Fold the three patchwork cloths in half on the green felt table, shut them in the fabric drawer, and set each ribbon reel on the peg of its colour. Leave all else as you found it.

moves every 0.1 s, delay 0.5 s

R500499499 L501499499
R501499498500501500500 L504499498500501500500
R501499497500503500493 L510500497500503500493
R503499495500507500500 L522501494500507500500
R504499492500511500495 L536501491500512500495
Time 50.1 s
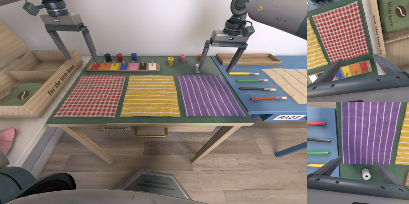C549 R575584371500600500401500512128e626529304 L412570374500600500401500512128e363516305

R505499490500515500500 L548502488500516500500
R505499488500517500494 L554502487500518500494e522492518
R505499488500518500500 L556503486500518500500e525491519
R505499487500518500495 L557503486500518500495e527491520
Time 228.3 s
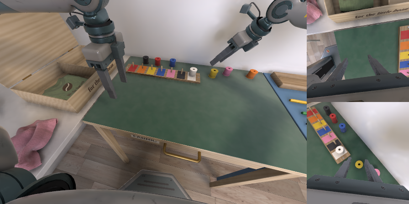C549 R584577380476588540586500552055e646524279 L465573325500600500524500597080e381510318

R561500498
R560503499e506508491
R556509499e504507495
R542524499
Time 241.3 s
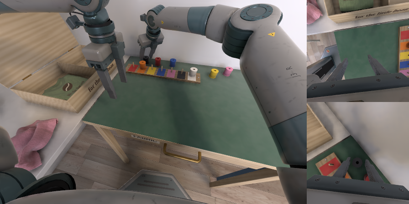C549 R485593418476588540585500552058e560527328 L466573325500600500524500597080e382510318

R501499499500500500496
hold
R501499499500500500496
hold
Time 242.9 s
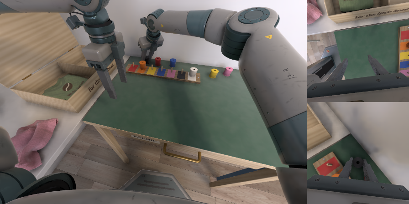C549 R486595418476589540585500552037e560528329 L466573325500600500524500597080e382510318

R500492498
R500484498
R500468498501499500500
R502456498501497500500
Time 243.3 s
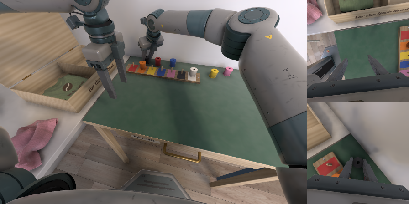C549 R486595418476589540585500552037e560528329 L466573325500600500524500597080e382510318

R508449494500495501500
R517452487500492501500
R530466479500491500500
R540481472500491500500
R547493468499492500500
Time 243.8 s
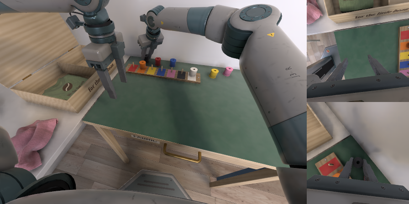C549 R485589417476588540585499552037e560524327 L466573325500600500524500597080e382510318

R549498466499492500500
R550500465499492500500e562498482
R550500464499492500500e560498479
R551500464499492500500
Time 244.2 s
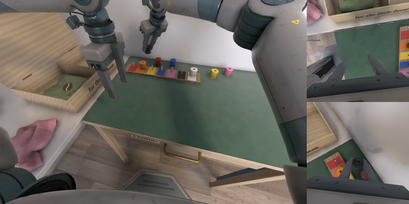C549 R491575413472588538580499560037e571517325 L466573325500600500524500597080e382510318

R551499465499492500500
R551500465499492500500
R549501466499492500500
R545506468499492500500
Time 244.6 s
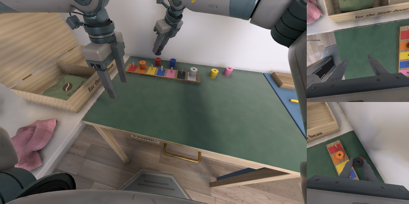C549 R510574401469588535574499567037e593515319 L465573325500600500524500597080e381510318

R539512472499493500500
R526517481
R513517490
R503512497
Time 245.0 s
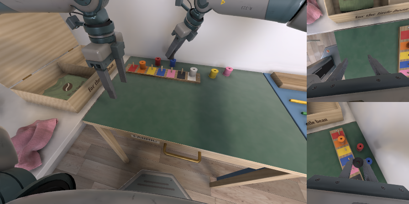C549 R526574390465588532567500574037e612516310 L465573325500600500524500597080e381510318

R500506499
hold
hold
hold
